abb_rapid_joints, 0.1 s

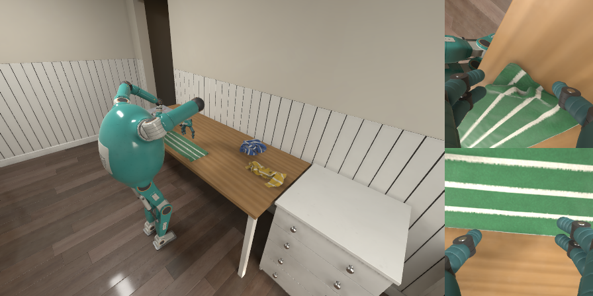R joints 110 23 -102 84 108 -65 -21, 433 47 915, 1 -1 -100, -13 99 -1, 92, tips 0 -55 146, 12 54 147, -12 53 147. L joints 90 87 -112 95 -57 66 44, 353 403 877, -26 -25 -93, 78 52 -35, 82, tips 0 50 145, 12 -49 146, -12 -49 147. Torso joints 487. Base. Camera -386 -1138 1666, 62 59 -52, 71 -71 5
T_ROB_R: MoveAbsJ [109.9,23.1,-102.4,83.9,108.3,-64.6,-21.1], vmax, fine, tool0;
T_ROB_R: g_MoveTo 91.6;
T_ROB_R: Set_thumb [0.0,-55.1,145.7];
T_ROB_R: Set_index [11.5,53.8,147.0];
T_ROB_R: Set_middle [-11.5,53.4,147.0];
T_ROB_L: MoveAbsJ [90.2,86.9,-111.9,95.4,-56.6,66.5,44.0], vmax, fine, tool0;
T_ROB_L: g_MoveTo 81.9;
T_ROB_L: Set_thumb [0.0,50.1,145.5];
T_ROB_L: Set_index [11.5,-49.0,146.4];
T_ROB_L: Set_middle [-11.5,-48.7,146.6];
Set_torso [487.4];
Set_base [0.0,0.0,0.0];

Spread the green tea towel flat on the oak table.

T_ROB_R: MoveAbsJ [108.0,15.5,-100.9,74.6,108.3,-66.4,-23.1], vmax, fine, tool0;
T_ROB_R: g_MoveTo 96.1;
T_ROB_R: Set_thumb [0.0,-57.8,145.7];
T_ROB_R: Set_index [11.5,55.6,147.0];
T_ROB_R: Set_middle [-11.5,56.0,147.0];
T_ROB_L: MoveAbsJ [91.2,89.1,-112.5,102.5,-63.3,64.7,43.6], vmax, fine, tool0;
T_ROB_L: g_MoveTo 89.7;
T_ROB_L: Set_thumb [0.0,54.0,145.5];
T_ROB_L: Set_index [11.5,-52.9,146.4];
T_ROB_L: Set_middle [-11.5,-52.6,146.6];
Set_base [0.0,0.1,0.0];
